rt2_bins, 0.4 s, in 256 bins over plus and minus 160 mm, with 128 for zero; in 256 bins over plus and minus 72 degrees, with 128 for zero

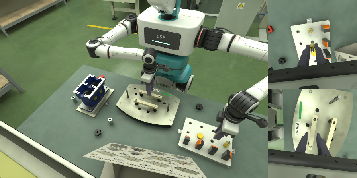R 301 13 113, 0 0 -100, 100 9 0, 31. L 393 414 104, 0 0 -100, 100 9 0, 19. Base. Camera 818 277 796, -53 -39 -75, -51 85 -8

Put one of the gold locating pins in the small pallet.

0 132 128 138 144 140 119 193 122 89 187 128 128 128 255 128 128 128
